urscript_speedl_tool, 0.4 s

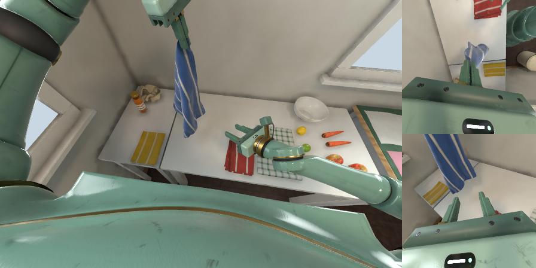R 125 447 273, -52 49 70, 80 -1 60, 44. L -45 195 407, 23 96 13, -51 24 -82, 2. Base. Head 8 60. Camera 745, 0 87 50, 100 0 0

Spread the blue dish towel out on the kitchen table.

speedl(in_tool([0.000, 0.000, 0.000, 0.00, 0.00, 0.00]), a=5) # right
rq_move(152) # right
speedl(in_tool([0.000, -0.001, -0.001, 0.01, -0.01, 0.14]), a=5) # left
rq_move(255) # left
set_base([0.000, 0.000, 0.000])
set_head([0.00, 0.00])
